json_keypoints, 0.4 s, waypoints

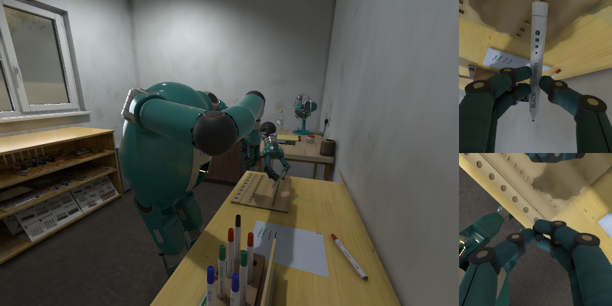R 333 -39 168, -9 17 -98, 71 -68 -18, 0, tips 0 -9 145, 12 7 146, -12 7 147. L 448 11 111, 33 -67 -67, 88 47 -4, 7, tips 0 12 145, 12 -12 146, -12 -12 146. Base. Camera 501 -767 428, -30 91 -28, 95 32 1
{"right": {"points": [343.7, -59.1, 285.7, 325.6, -32.3, 169.7, 339.8, -45.9, 166.0], "thumb": [0.0, -9.1, 145.3], "index": [11.5, 7.0, 146.4], "middle": [-11.5, 7.5, 147.4]}, "left": {"points": [408.7, 91.4, 190.8, 460.2, 17.5, 110.4, 436.2, 4.6, 111.5], "thumb": [0.0, 12.4, 144.8], "index": [11.5, -11.9, 146.1], "middle": [-11.5, -12.0, 146.1]}, "base": [0.0, 0.0, 0.000]}

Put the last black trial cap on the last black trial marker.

{"right": {"points": [384.6, -160.4, 306.2, 365.4, -123.2, 193.3, 376.1, -139.2, 188.0], "thumb": [0.0, -5.1, 143.8], "index": [11.5, 6.0, 146.9], "middle": [-11.5, 2.6, 145.6]}, "left": {"points": [397.5, 11.8, 153.5, 446.8, -84.0, 99.6, 428.3, -91.6, 100.0], "thumb": [0.0, -12.6, 131.2], "index": [11.5, 8.0, 136.2], "middle": [-11.5, 8.0, 137.1]}, "base": [-0.7, 0.0, 0.000]}
